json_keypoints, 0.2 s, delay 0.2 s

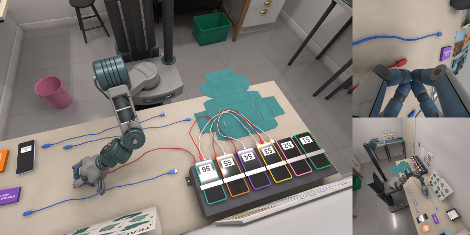R 511 -374 880, 0 -76 -64, -71 -46 54, 3, tips 0 -11 156, 12 0 157, 0 11 156, -12 0 156. Base. Camera 779 -64 1668, -47 17 -86, 29 96 2
{"arm": {"points": [510.8, -282.1, 956.9, 518.9, -368.6, 873.3, 502.6, -379.2, 885.9], "thumb": [0.0, -11.1, 156.2], "index": [11.6, 0.0, 156.8], "middle": [0.0, 11.0, 156.3], "ring": [-11.7, 0.0, 156.5]}, "base": [0.0, 0.0, 0.000]}

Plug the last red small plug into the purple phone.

{"arm": {"points": [513.1, -283.8, 952.8, 526.9, -366.7, 864.9, 499.3, -384.4, 886.0], "thumb": [0.0, -19.6, 156.9], "index": [19.6, 0.0, 157.7], "middle": [0.0, 18.7, 157.1], "ring": [-18.2, 0.0, 157.8]}, "base": [0.1, 0.0, 0.000]}
